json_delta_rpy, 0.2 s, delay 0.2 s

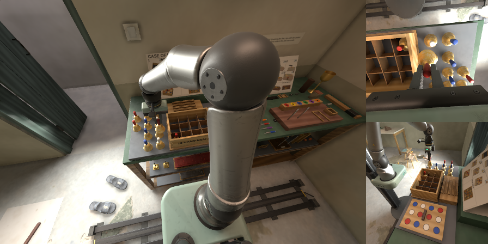R 428 187 212, 0 0 -100, 0 100 0, 16. Camera 7 136 703, 62 -12 -77, -18 -98 0

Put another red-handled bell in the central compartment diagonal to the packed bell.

{"arm": {"position": {"x": 9.5, "y": -45.5, "z": -0.6}, "grip": 0.00}}
